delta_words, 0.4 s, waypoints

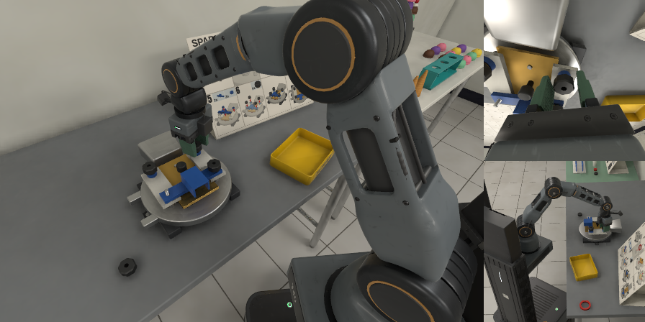R -111 431 480, 0 100 0, 49 0 87, 40. Base. Camera 529, 1 71 70, 100 -2 0

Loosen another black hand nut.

R down 1 tipaway 0 close 40
